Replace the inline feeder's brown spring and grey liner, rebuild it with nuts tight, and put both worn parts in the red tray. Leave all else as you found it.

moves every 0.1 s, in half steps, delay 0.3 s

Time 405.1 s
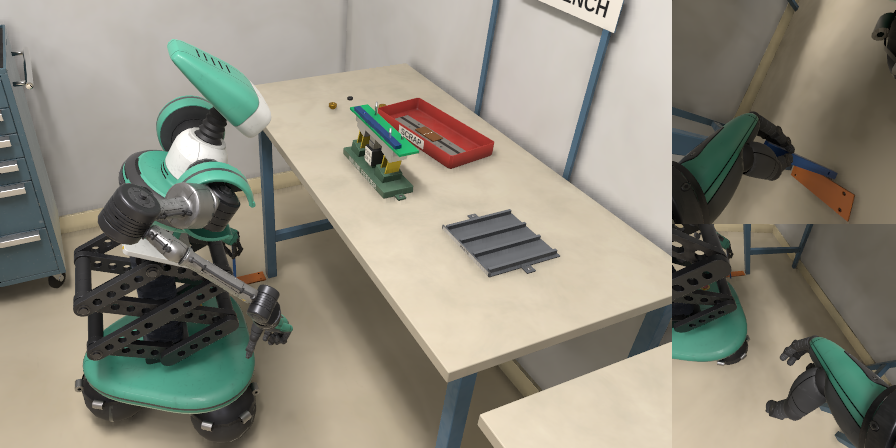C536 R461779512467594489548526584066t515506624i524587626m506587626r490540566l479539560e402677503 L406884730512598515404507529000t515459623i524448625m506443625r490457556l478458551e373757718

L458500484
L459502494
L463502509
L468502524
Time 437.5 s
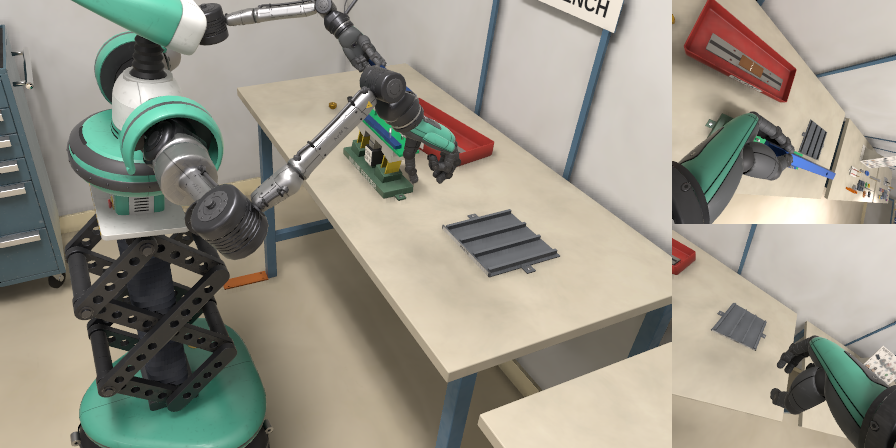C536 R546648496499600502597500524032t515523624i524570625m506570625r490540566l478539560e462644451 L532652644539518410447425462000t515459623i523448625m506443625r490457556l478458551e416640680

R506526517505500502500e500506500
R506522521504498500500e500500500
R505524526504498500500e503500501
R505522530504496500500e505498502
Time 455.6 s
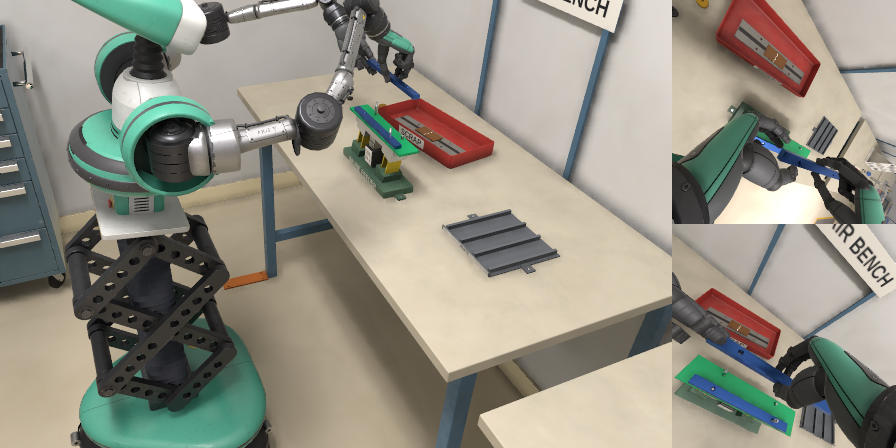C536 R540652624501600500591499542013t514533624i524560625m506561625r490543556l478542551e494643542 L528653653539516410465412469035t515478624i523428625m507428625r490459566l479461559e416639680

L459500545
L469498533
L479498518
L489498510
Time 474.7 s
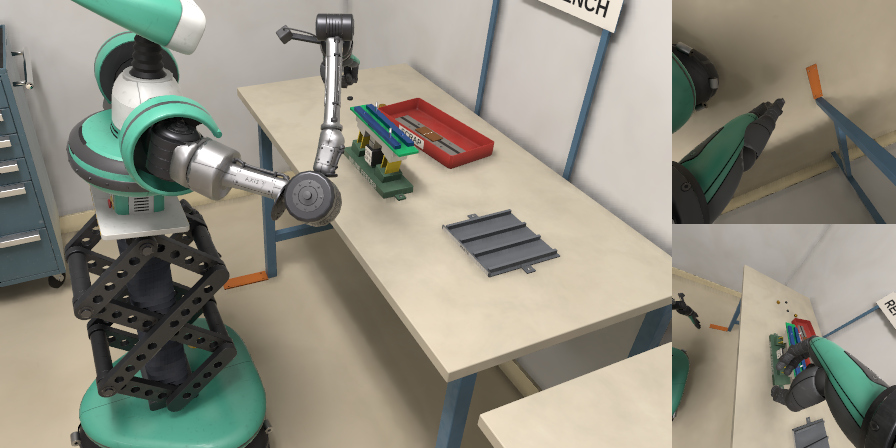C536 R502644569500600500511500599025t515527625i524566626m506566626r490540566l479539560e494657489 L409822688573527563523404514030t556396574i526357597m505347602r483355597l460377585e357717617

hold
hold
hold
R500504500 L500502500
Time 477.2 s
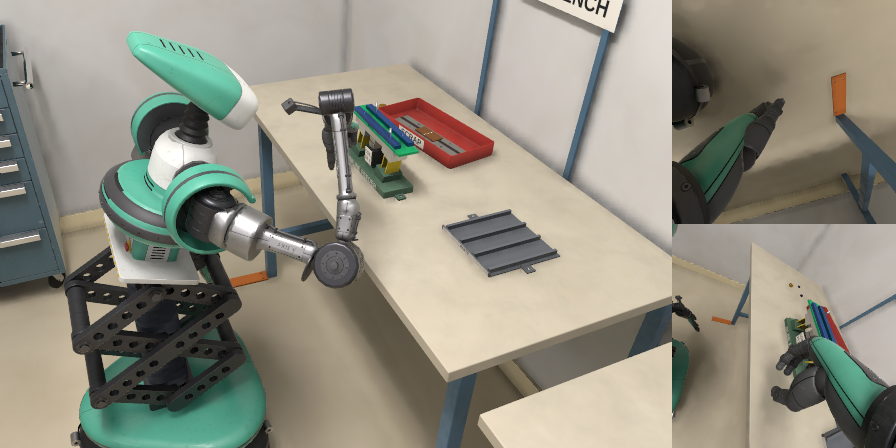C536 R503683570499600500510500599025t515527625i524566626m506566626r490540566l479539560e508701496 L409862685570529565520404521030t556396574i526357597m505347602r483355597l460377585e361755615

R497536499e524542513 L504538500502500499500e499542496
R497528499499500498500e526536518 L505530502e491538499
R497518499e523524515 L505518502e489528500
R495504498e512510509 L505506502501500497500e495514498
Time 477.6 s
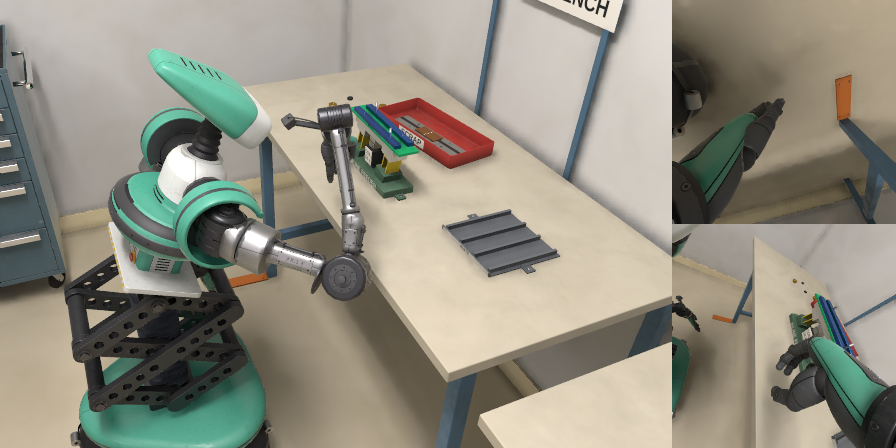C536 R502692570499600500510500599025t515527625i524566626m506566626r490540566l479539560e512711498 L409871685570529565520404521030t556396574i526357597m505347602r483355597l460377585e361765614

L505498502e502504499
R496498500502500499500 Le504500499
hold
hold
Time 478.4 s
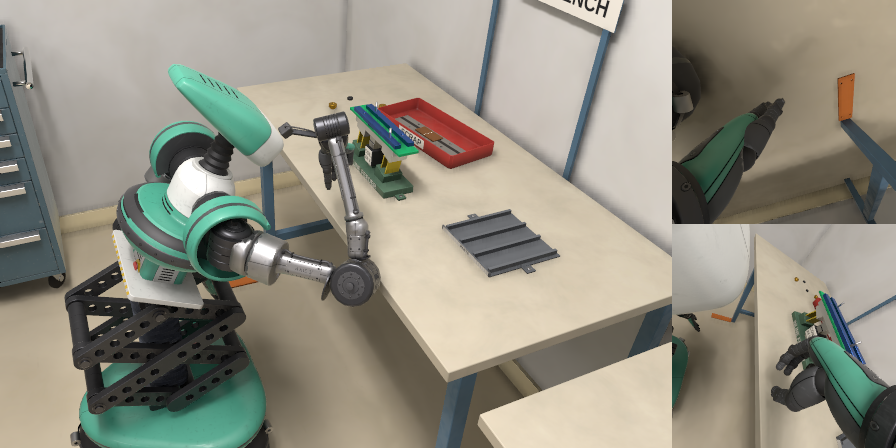C536 R501695569500600500511500599025t515527625i524566626m506566626r490540566l479539560e517716501 L411875685571527566519404519030t556396574i526357597m505347602r483355597l460377585e360770613

B493520487
B490526483
B488531480
B486537476
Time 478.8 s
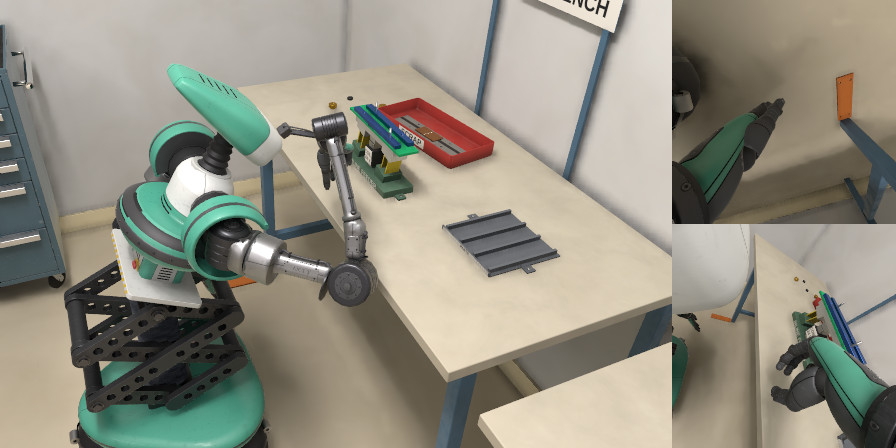C536 R500695569500600500512500599025t515527625i524566626m506566626r490540566l479539560e514716501 L410875687571527565519404519030t556396574i526357597m505347602r483355597l460377585e359770616

B485542472
B484547469
B482551467
B481554464
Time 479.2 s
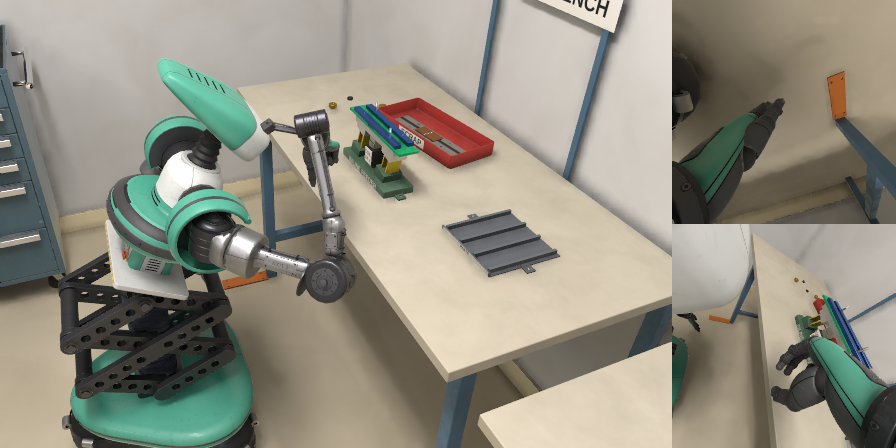C536 R491695573500600500517500599025t515527625i524566626m506566626r490540566l479539560e501716504 L408875695575527561520404518030t556396574i526357597m505347602r483355597l460377585e353770627

B480557462
R500500500 B479560460
B478562460
B478563459
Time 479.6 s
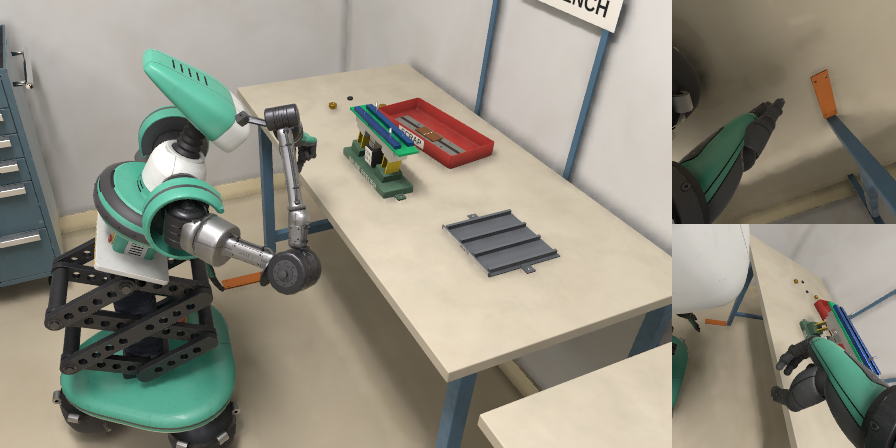C536 R477695580500600500527500596025t515527625i524566626m506566626r490540566l479539560e481716510 L406875709580527553522404516030t556396574i526357597m505347602r483355597l460377585e344770647

B478563459
B478563458
B478562459
B479561460
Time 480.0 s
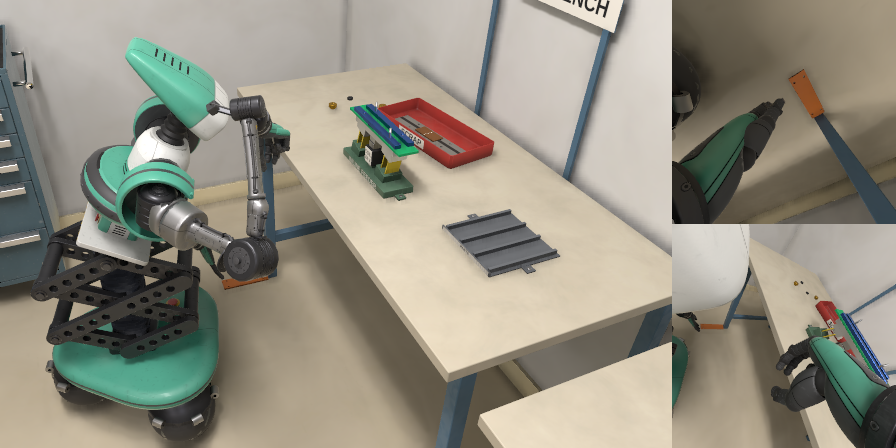C536 R460695590500600500537500593025t515527625i524566626m506566626r490540566l479539560e456716520 L405875727586527544523404514030t556396574i526357597m505347602r483355597l460377585e337770671

B480559462
B481556463
B481552466
B483548468
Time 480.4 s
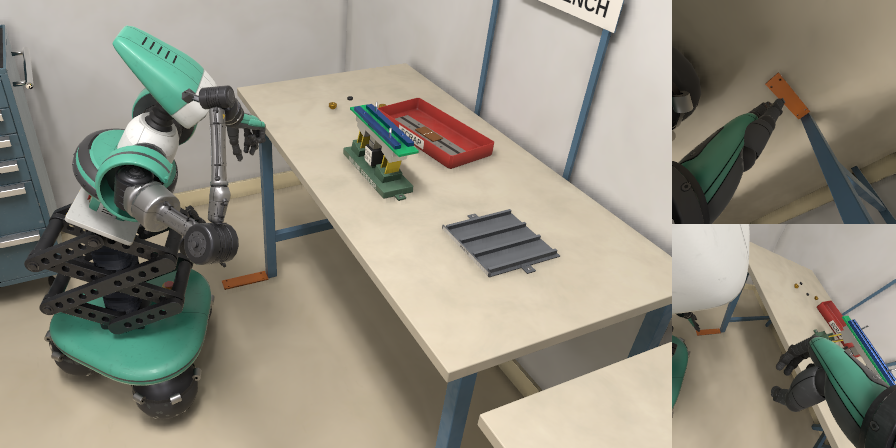C536 R445695602500600500548500588025t515527625i524566626m506566626r490540566l479539560e432716533 L406875744590527533525404511030t556396574i526357597m505347602r483355597l460377585e332770697

B484543471
B486538474
B488533479
B490528482
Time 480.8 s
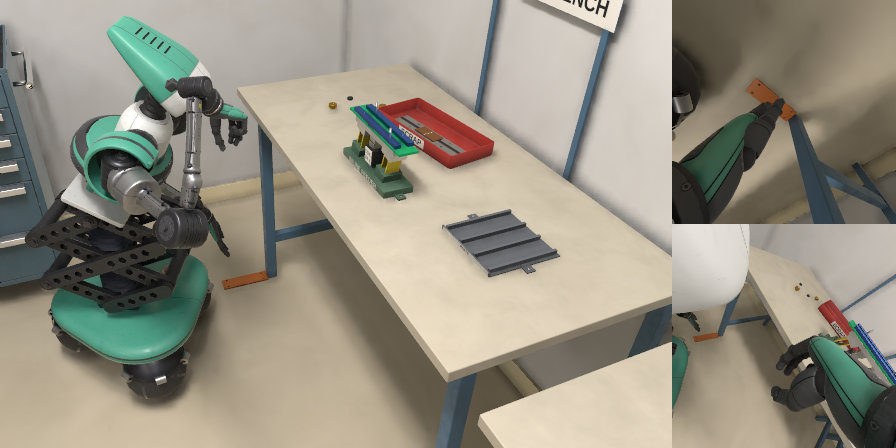C536 R433695614500600500557500582025t515527625i524566626m506566626r490540566l479539560e414716546 L409875759593527524526404508030t556396574i526357597m505347602r483355597l460377585e330770720

B492522486
B494515490
B497508494
hold
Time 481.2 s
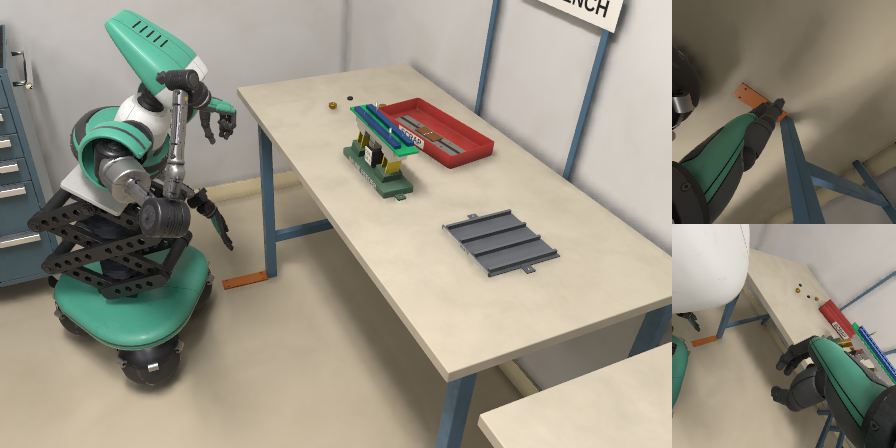C536 R426695622500600500562500578025t515527625i524566626m506566626r490540566l479539560e402716556 L412875768595527518526404507030t556396574i526357597m505347602r483355597l460377585e331770735

hold
hold
hold
hold
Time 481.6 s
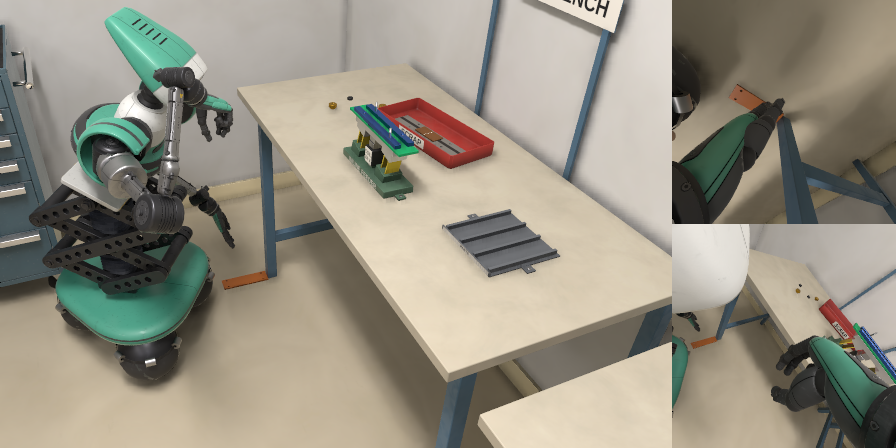C536 R424695624500600500564500577025t515527625i524566626m506566626r490540566l479539560e399716559 L413875771595527516526404506030t556396574i526357597m505347602r483355597l460377585e331770739

Le500498511
Le499494522
L502500499e501492532
L504506492499498503500e514482580
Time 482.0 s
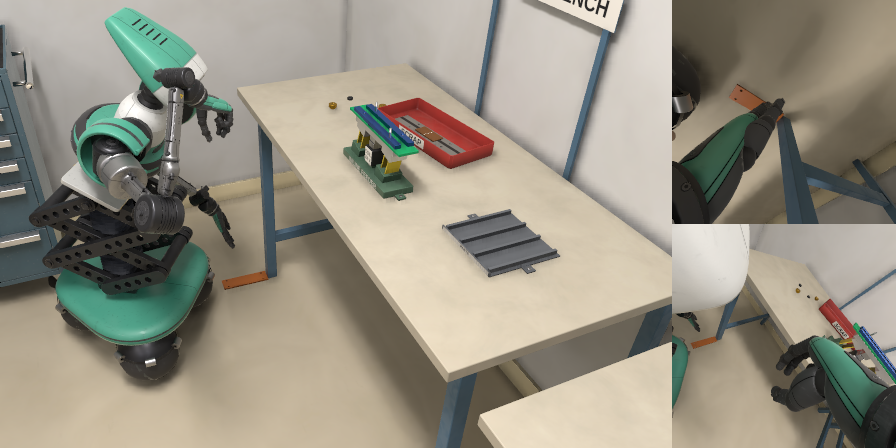C536 R424695624500600500564500577025t515527625i524566626m506566626r490540566l479539560e399716558 L413875771595527516526404506030t556396574i526357597m505347602r483355597l460377585e331770739

L498514482498496507500e531476608
L491524476498492511500e544480597
L487530471497490514500e546494560
L488534466497490516500
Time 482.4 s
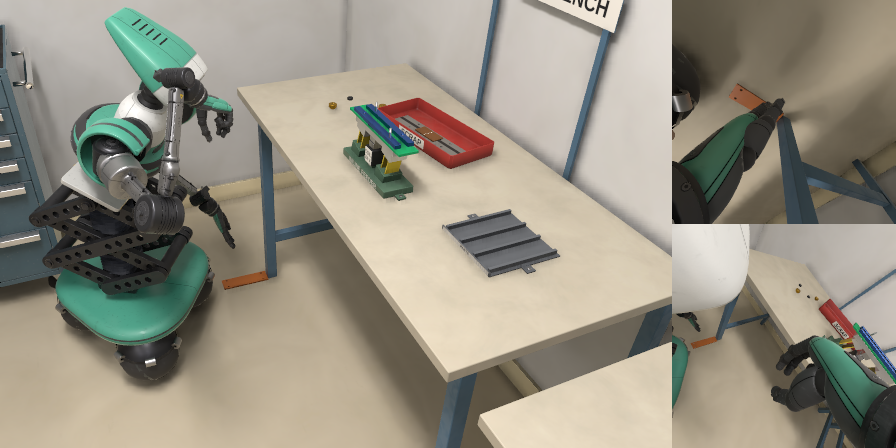C536 R424696624500600500564500577025t515527625i524566626m506566626r490540566l479539560e399716559 L413876770595527516527404506030t556396574i526357597m505347602r483355597l460377585e332768748

L489534464497490516500
L493534462495490517500
L493534464495490517500
L491534465495490517500
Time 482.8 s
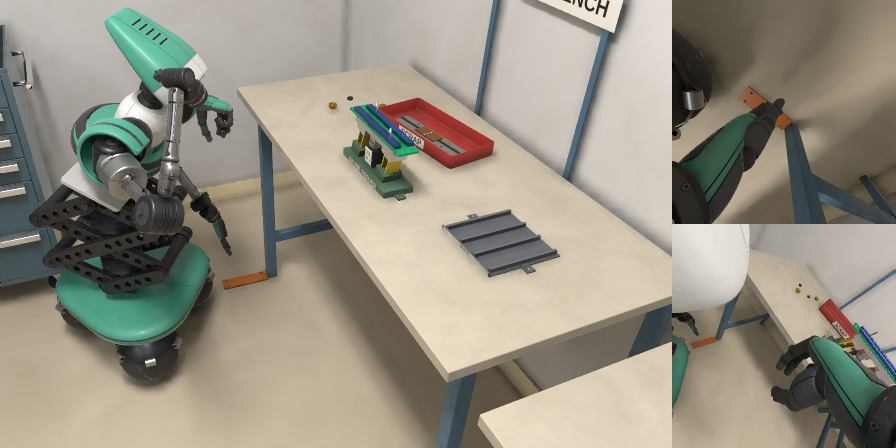C536 R424696624500600500564500577025t515527625i524566626m506566626r490540566l479539560e399716558 L411882765591536522535407510030t556396574i526357597m505347602r483355597l460377585e340767762

L493534462497490516500
L493536464497490516500
L494540466497490516500
L495546474498492511500
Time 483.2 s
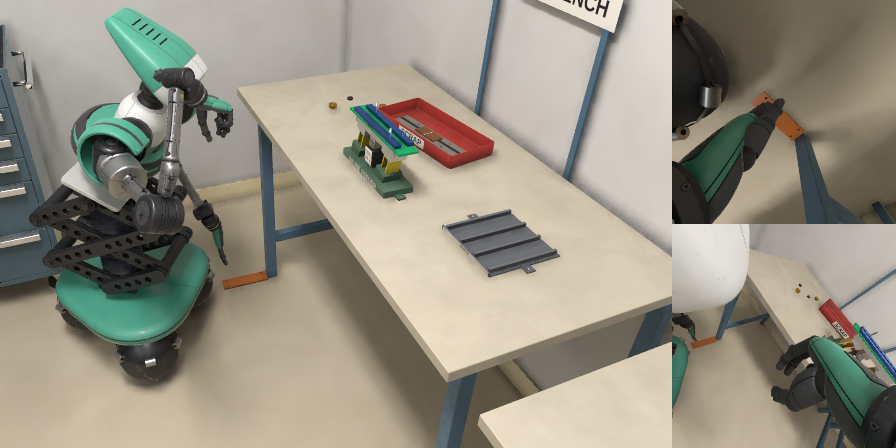C536 R424696624500600500564500577025t515527625i524566626m506566626r490540566l479539560e399716558 L408889758584547527544411514030t556396574i526357597m505347602r483355597l460377585e347770761

L497552486498496507500
L498552494
L500546500
L499534498
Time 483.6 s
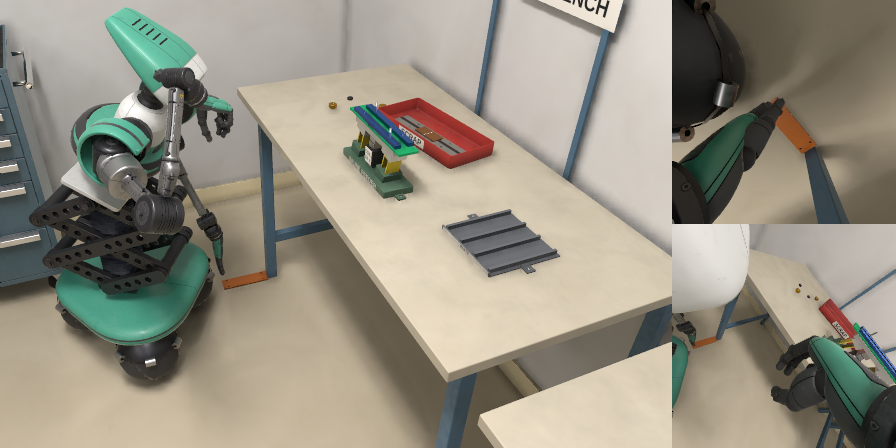C536 R424696624500600500564500577025t515527625i524566626m506566626r490540566l479539560e399716558 L407898752577555532552416519030t556396574i526357597m505347602r483355597l460377585e354776756

L499522498
L497512499
hold
hold
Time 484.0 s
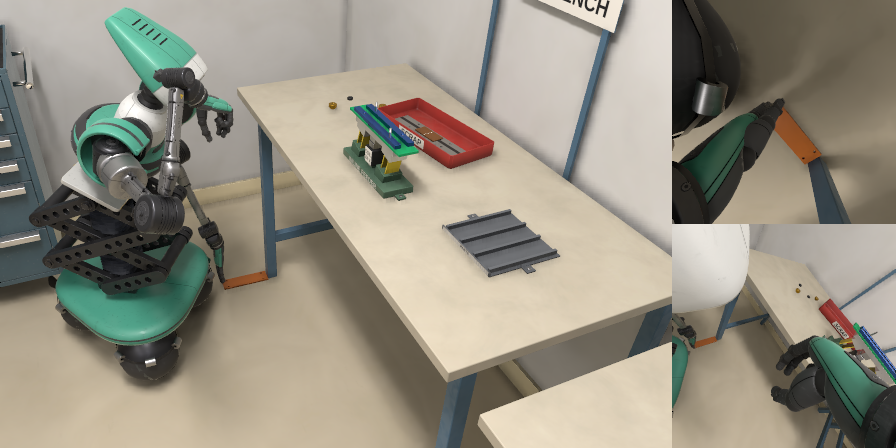C536 R424696624500600500564500577025t515527625i524566626m506566626r490540566l479539560e399716559 L407907751577556532552417519030t556396574i526357597m505347602r483355597l460377585e360781745

hold
hold
hold
hold
hold
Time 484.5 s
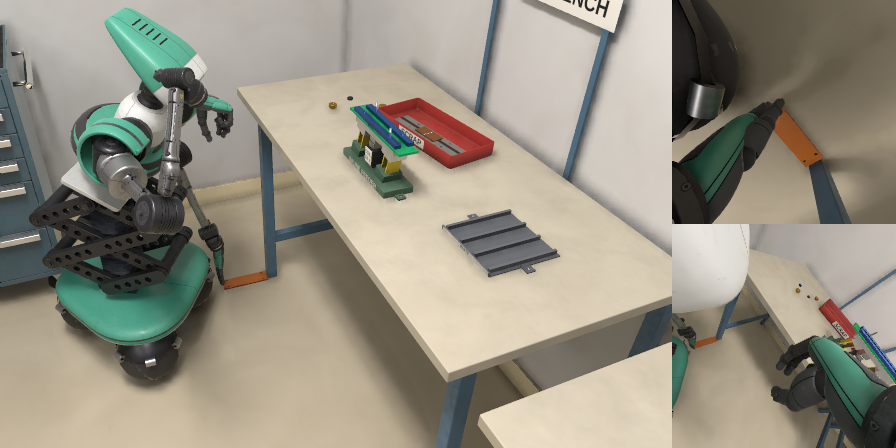C536 R424696624500600500564500577025t515527625i524566626m506566626r490540566l479539560e399716558 L407909751576556532553417519030t556396574i526357597m505347602r483355597l460377585e361782743

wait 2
L500500500
L498504501
L498506501498500501500
L498506501
L498506501
L498508501
L499508503
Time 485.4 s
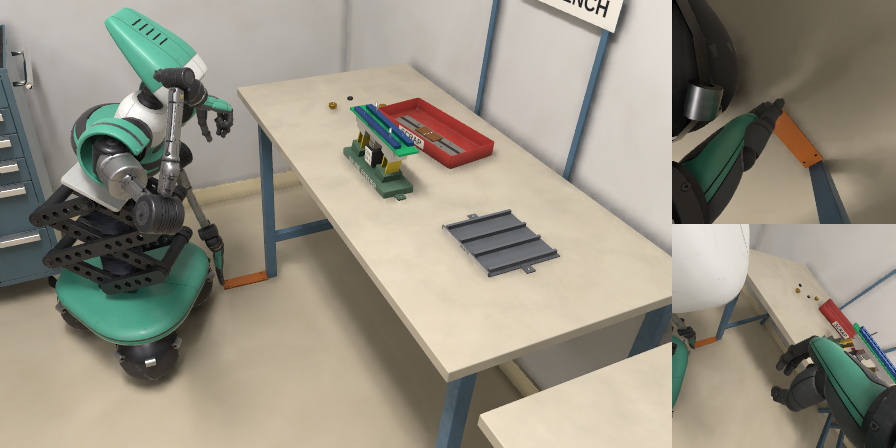C536 R424696624500600500564500577025t515527625i524566626m506566626r490540566l479539560e399716558 L406910751576556532553417520030t556396574i526357597m505347602r483355597l460377585e362782742

L498508501
L498506501
L498506501
L500508500
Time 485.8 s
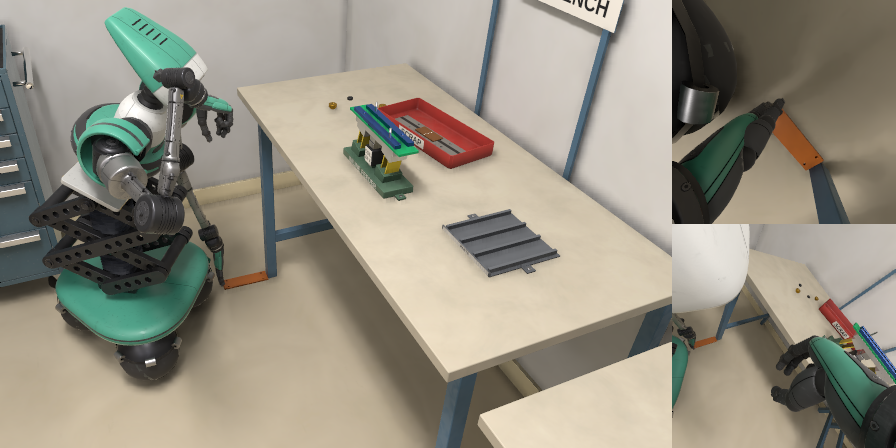C536 R424696624500600500564500577025t515527625i524566626m506566626r490540566l479539560e399716558 L406911751576556532553417520030t556396574i526357597m505347602r483355597l460377585e364783740

L500508500
L500508500501500502500
L498508501
L499508496
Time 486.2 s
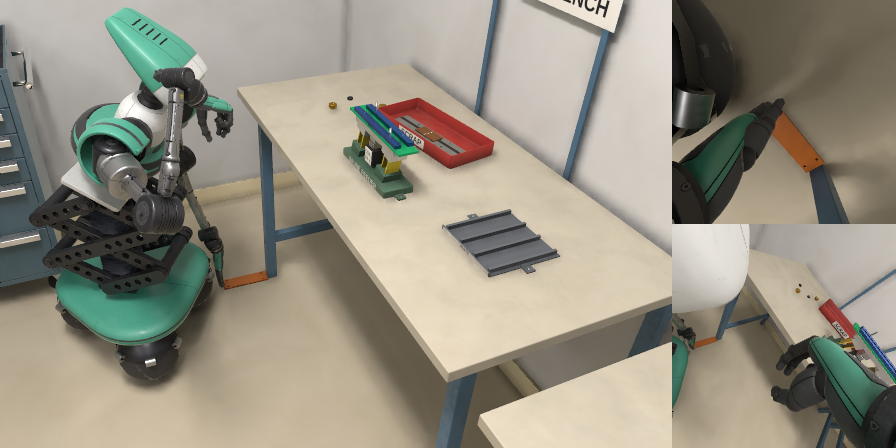C536 R424696624500600500564500577025t515527625i524566626m506566626r490540566l479539560e399716558 L406913752576556532553417520030t556396574i526357597m505347602r483355597l460377585e366783737

L497508499e536502487
L500506500m500499499e541500485
L502498499m500499498
L500502500500500500500m500498498
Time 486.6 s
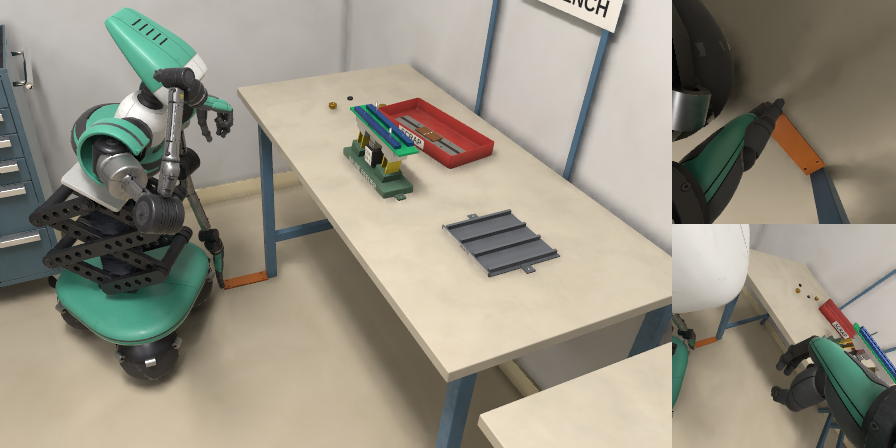C536 R424696624500600500564500577025t515527625i524566626m506566626r490540566l479539560e399716559 L406914751576557532553418520030t556396574i526357597m505347602r483355597l460377585e370784735

Lm499495495
Lm492494493
Lm487496496
L464492511m486499499e423502522
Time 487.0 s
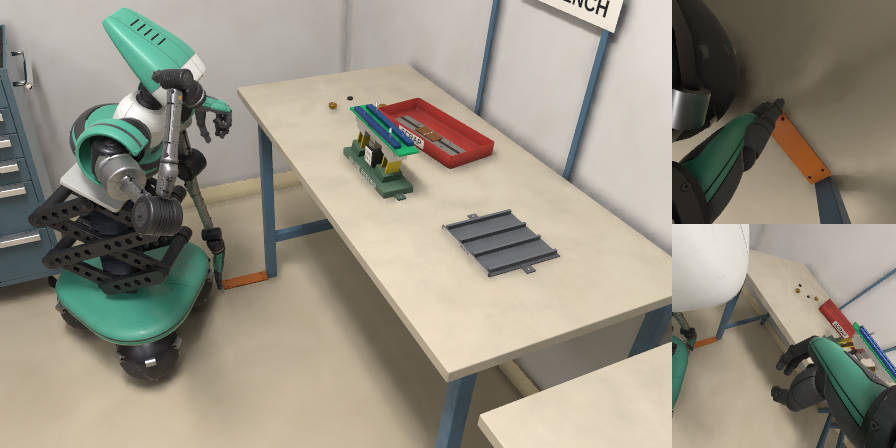C536 R424696623500600500564499577025t515527625i524566626m506566626r490540566l479539560e399716558 L406917750571565527560424526027t556396574i526356597m512352608r483355597l460377585e379784733

L467490510m487499499e416502531
L472488506m491501500
L477486502m490498496
L485484499m492497494
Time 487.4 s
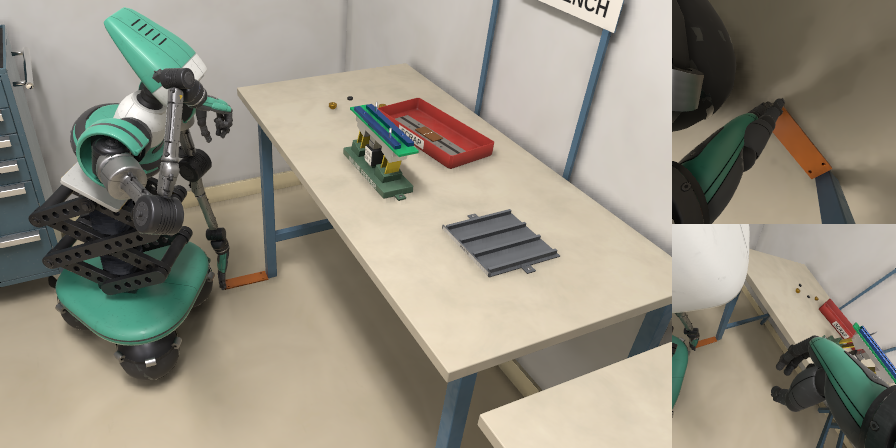C536 R424696624500600500564500577025t515527625i524566626m506566626r490540566l479539560e399716558 L408916751572564527560423524030t556396574i527356597m511346602r483355597l460377585e380784733

L497482492m497494490
Lm497494491
Lm504498497
L500490500m507500501
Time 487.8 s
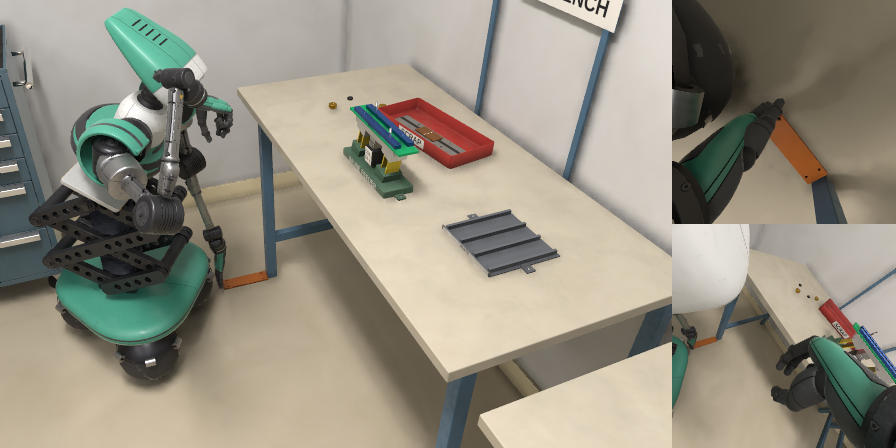C536 R424696624500600500564500577025t515527625i524566626m506566626r490540566l479539560e399716558 L405916753571563530559423523028t556396574i526356597m499350607r483355597l460377585e374784737

Lm507502503
hold
hold
L500498500
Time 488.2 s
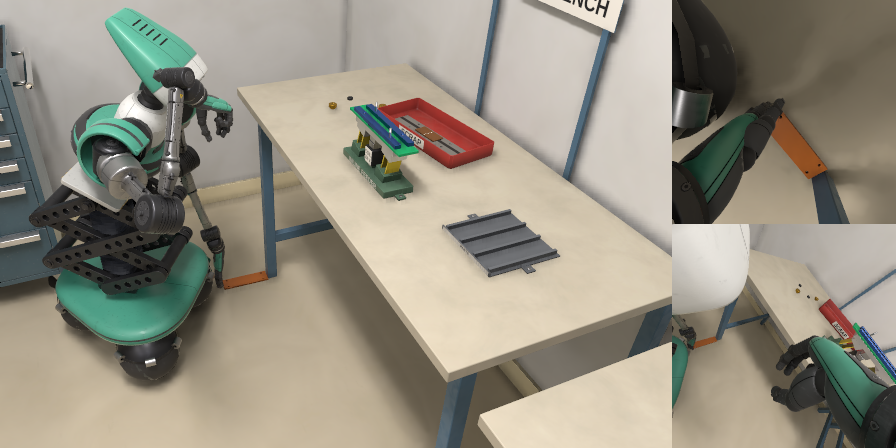C536 R424695624500600500564500577025t515527625i524566626m506566626r490540566l479539560e399716559 L405914751573561530557421522030t556396574i526356597m501345599r483355597l460377585e368783739

hold
hold
hold
hold
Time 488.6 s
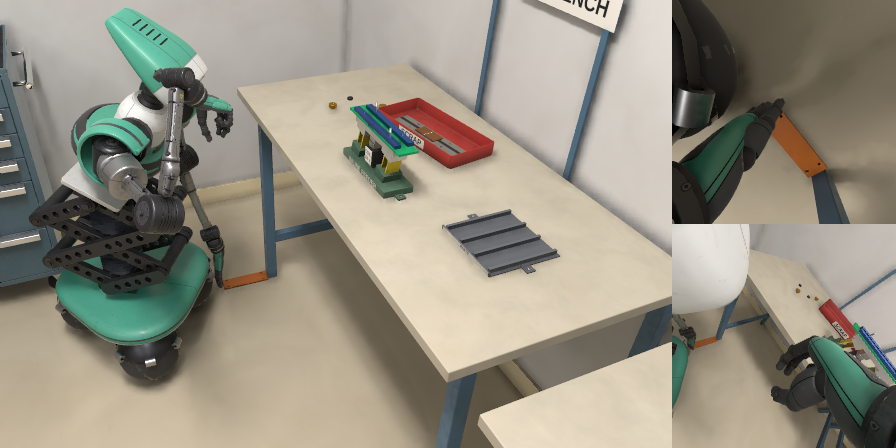C536 R424695624500600500564500577025t515527625i524566626m506566626r490540566l479539560e399716559 L405914751574561530557420522029t556396574i526356597m504347602r483355597l460377585e368783740

hold
L503500501
L506502504
L506504504
L504504505
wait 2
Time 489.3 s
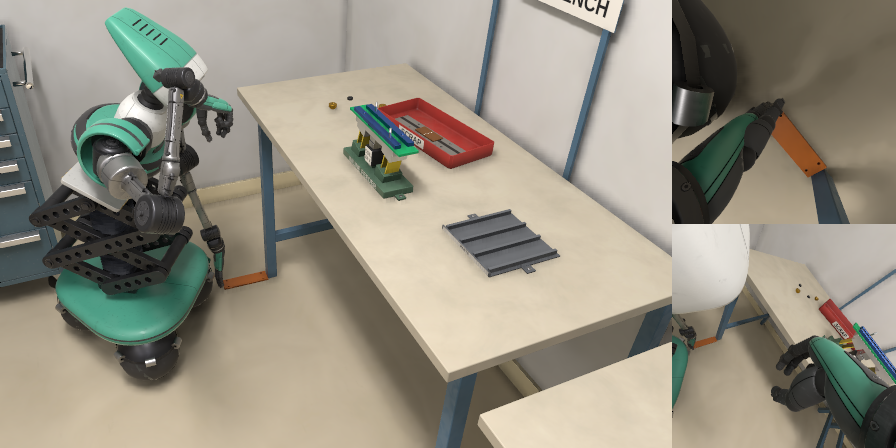C536 R424695624500600500564500577025t515527625i524566626m506566626r490540566l479539560e399716559 L406914752574560530557420522029t556396574i526356597m504347602r483355597l460377585e368783740

L500500500
hold
hold
hold
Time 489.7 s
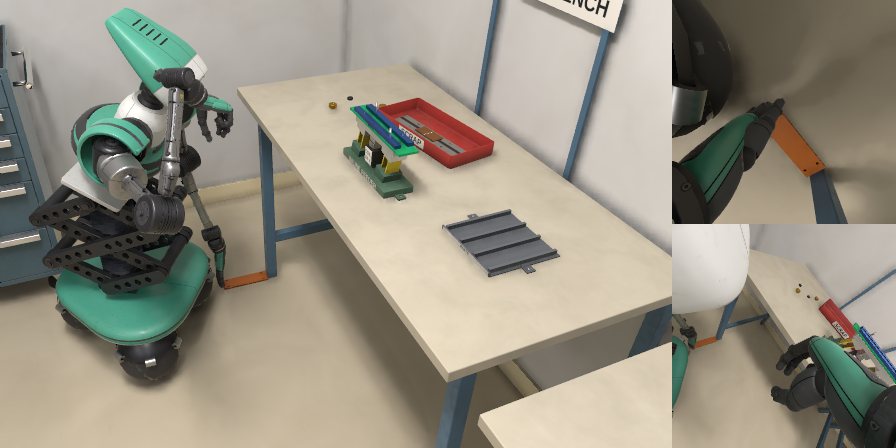C536 R424696624500600500564500577025t515527625i524566626m506566626r490540566l479539560e399716559 L406914752574561530557420522029t556396574i526356597m504347602r483355597l460377585e370784739

hold
hold
L500500500
hold
L499502498
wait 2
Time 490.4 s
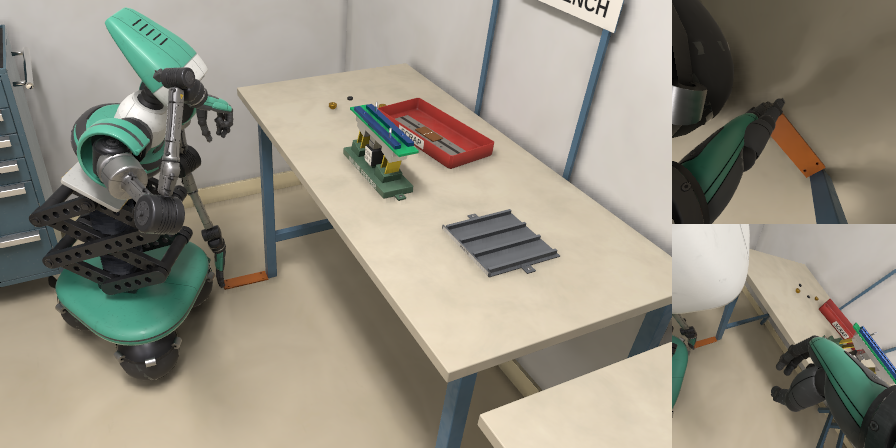C536 R424696624500600500564500577025t515527625i524566626m506566626r490540566l479539560e399716559 L406914752574561530557420522029t556396574i526356597m504347602r483355597l460377585e370784739

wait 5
L501500502
L503500501
L504500500
L504500500
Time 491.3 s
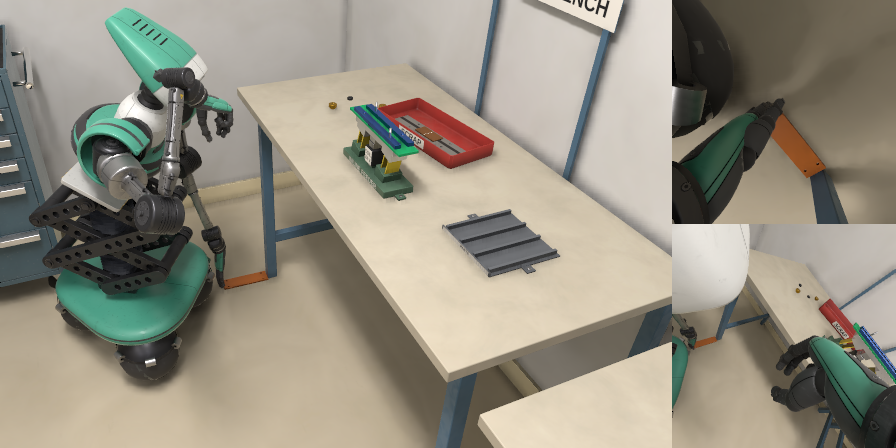C536 R424696624500600500564500577025t515527625i524566626m506566626r490540566l479539560e399716559 L406915752574561530557420522029t556396574i526356597m504347602r483355597l460377585e371784738

hold
hold
hold
hold
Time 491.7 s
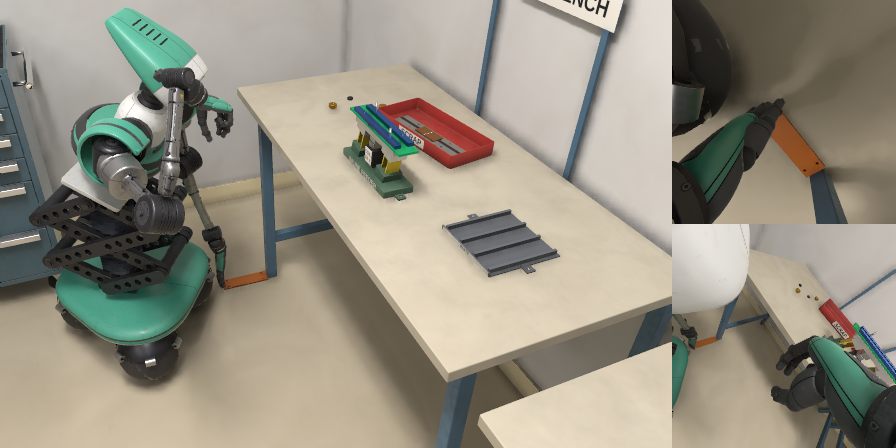C536 R424696624500600500564500577025t515527625i524566626m506566626r490540566l479539560e399716559 L407915753574561530557420522029t556396574i526356597m504347602r483355597l460377585e372784737

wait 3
L501500502
L503500501
L503500501
L504500500
hold
Lm500500501
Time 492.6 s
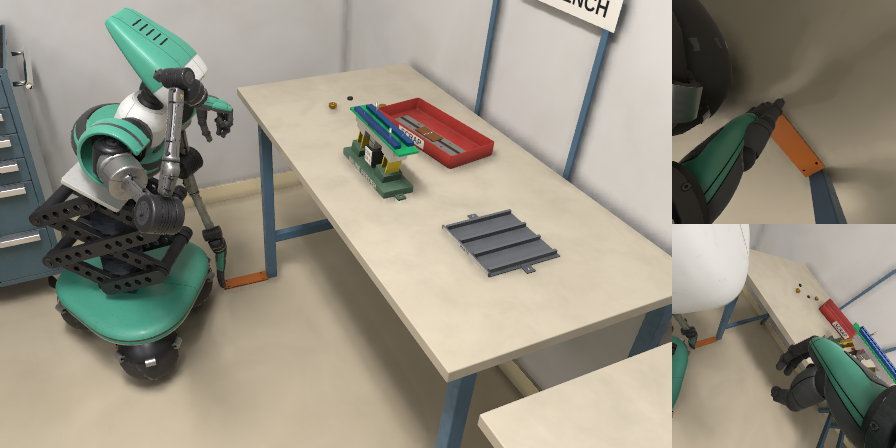C536 R424696624500600500564500577025t515527625i524566626m506566626r490540566l479539560e399716559 L407915753574561530557420522030t556396574i526356597m504347601r483355597l460377585e372784737

Lm500500501
Lm500501502
Lm500502503
Lm500502502
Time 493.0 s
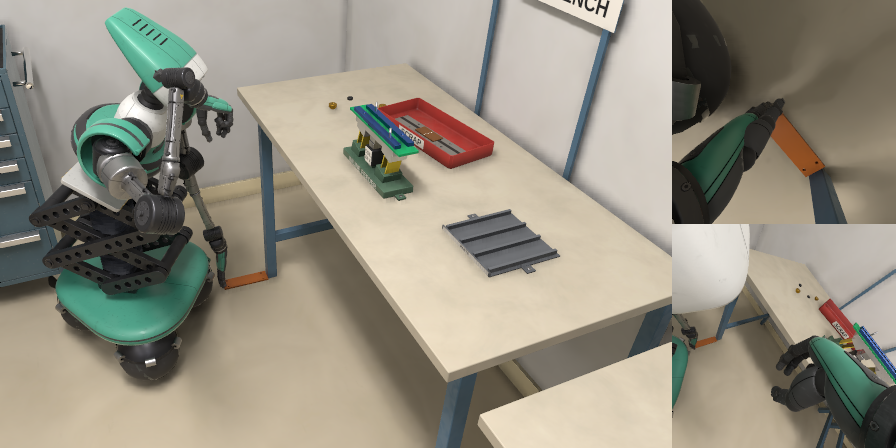C536 R424696624500600500564500577025t515527625i524566626m506566626r490540566l479539560e399716559 L408915753573561530557421522030t556396574i526356597m504346600r483355597l460377585e373784736

Lm500500501
Lm500501501
Lm500502502
Lm500502502
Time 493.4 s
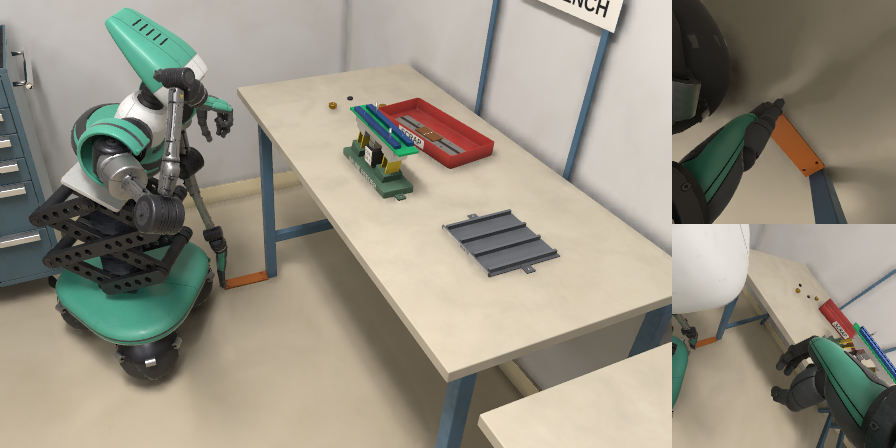C536 R424696624500600500564500577025t515527625i524566626m506566626r490540566l479539560e399716559 L408915753573561530557421522030t556396574i526356597m504346601r483355597l460377585e373784736

Lm500502502
Lm500502503
L501498502m500503503
L503498501
L503498503
L505498502m501503503
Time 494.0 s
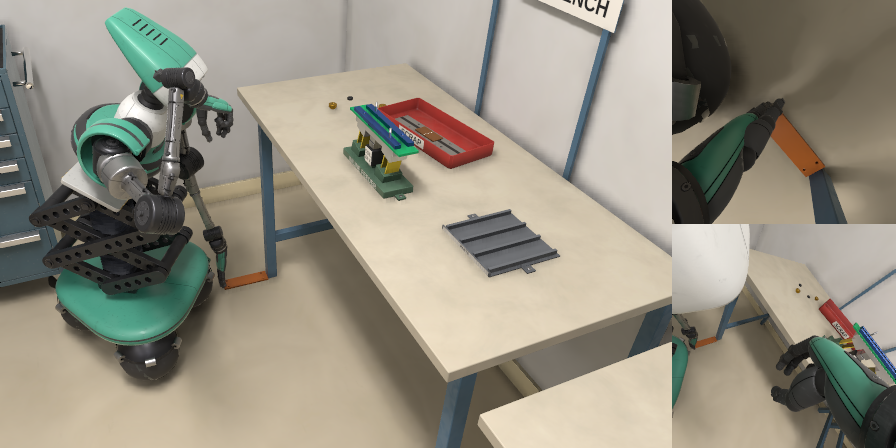C536 R424696624500600500564500577025t515527625i524566626m506566626r490540566l479539560e399716559 L408915753573561530557421522030t556396574i526356597m504346601r483355597l460377585e373784736

hold
L504498500
hold
Lm501504505
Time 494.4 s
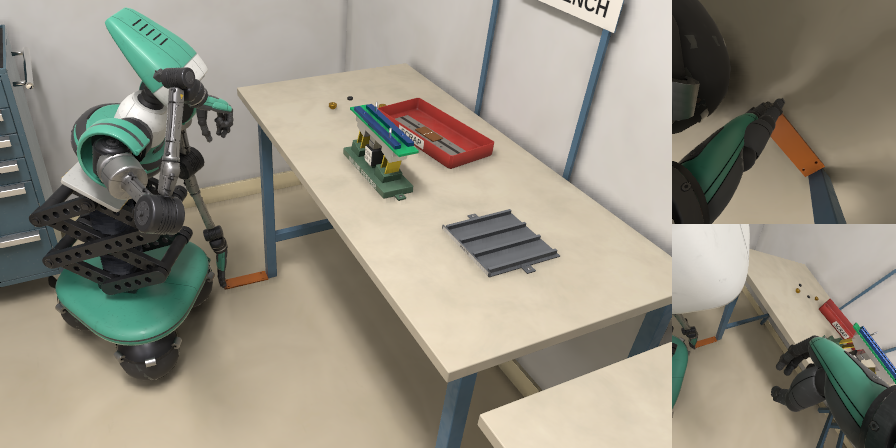C536 R424696624500600500564500577025t515527625i524566626m506566626r490540566l479539560e399716559 L408915753573561530557421522030t556396574i526356597m504345600r483355597l460377585e373784737

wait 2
Lm500505506
Lm500506507
hold
Lm500506507
hold
L506494500501500497500
L506488500
L504484500500500496500
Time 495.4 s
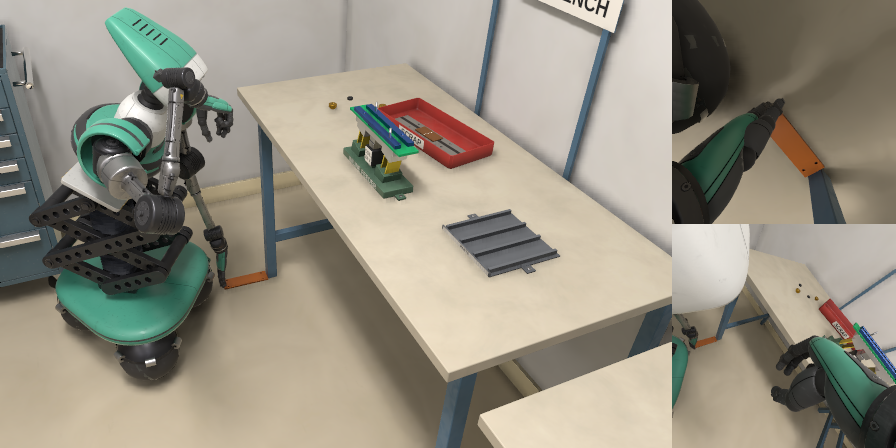C536 R424696624500600500564500577025t515527625i524566626m506566626r490540566l479539560e399716559 L408915753573561530557421522030t556396574i526356597m504346601r483355597l460377585e374784736

L504484500m501507508
L505484502502500495500
L507484502
L505484502m501508508
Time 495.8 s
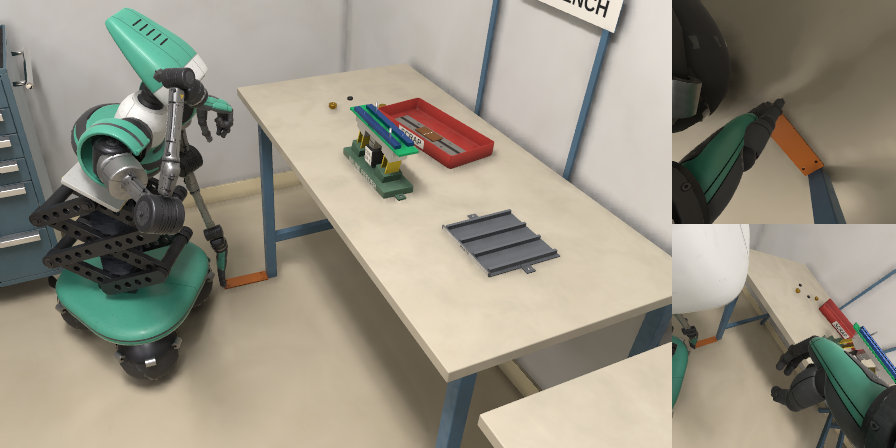C536 R424696624500600500564500577025t515527625i524566626m506566626r490540566l479539560e399716559 L408914753573561530557421522030t556396574i526356597m504345601r483355597l460377585e371783740

L508482504502500495500
L508484504
L510484503502500495500
L508484504
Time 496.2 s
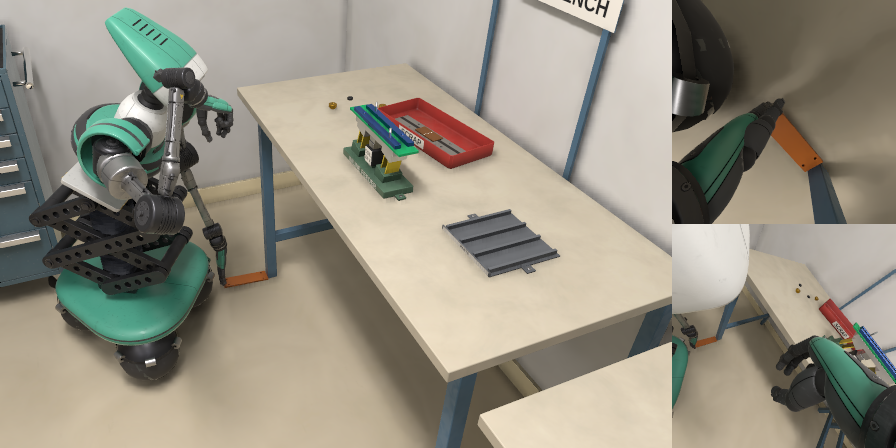C536 R424696624500600500564500577025t515527625i524566626m506566626r490540566l479539560e399716559 L408912753574560530556420521030t556396574i526356597m504345600r483355597l460377585e367782744

L507482502502500495500m501509509
L508484504m501509509
L510484503502500495500m501509509
L510486503m501509510
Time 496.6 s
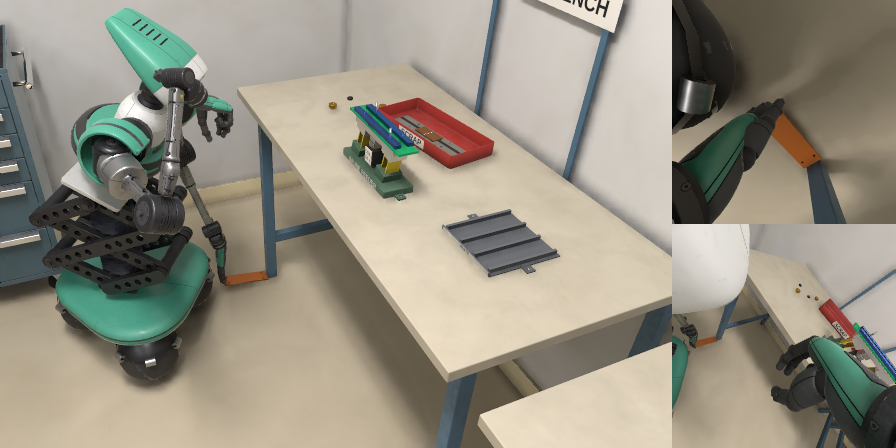C536 R424696624500600500564500577025t515527625i524566626m506566626r490540566l479539560e399716559 L408909753575559531555419521030t556396574i526356597m504345600r483355597l460377585e364781748

L508492504502500495500m501509510
L508496504
Lm501510510
hold
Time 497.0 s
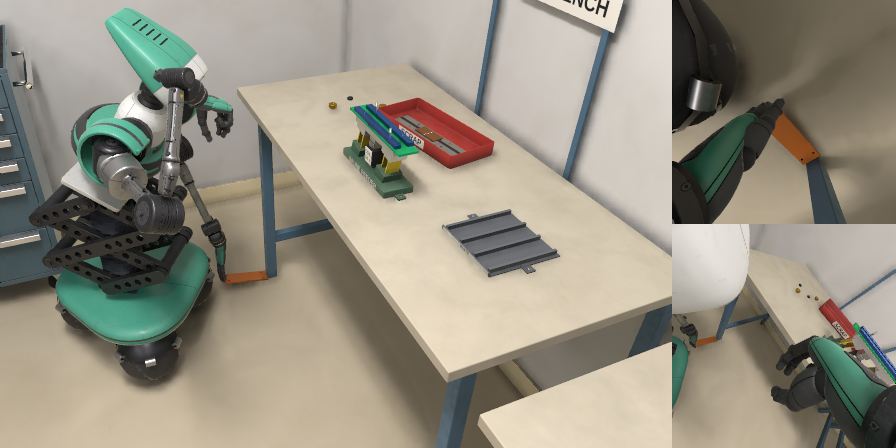C536 R424696624500600500564500577025t515527625i524566626m506566626r490540566l479539560e399716559 L408906753575558531555419521030t556396574i526356597m504346601r483355597l460377585e361780750

Lm501510510
hold
Lm502510510
hold
L510492503
L510484505502500493500m501510511
L510480505504500492500
L510478505
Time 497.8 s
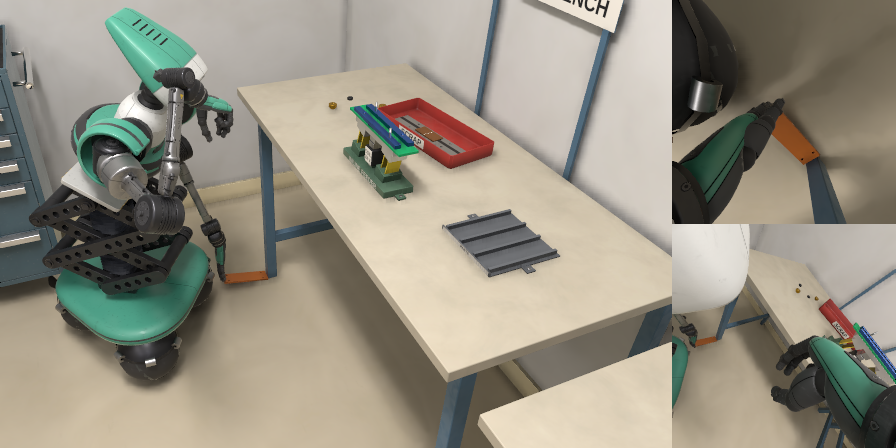C536 R424696624500600500564500577025t515527625i524566626m506566626r490540566l479539560e399716559 L408906753575558531554419521030t556396574i526356597m505346601r483355597l460377585e361780750

L515478505504500492500m500510510
L513478506m500509509
L513478506504500492500
L513478506504500492500m501510510
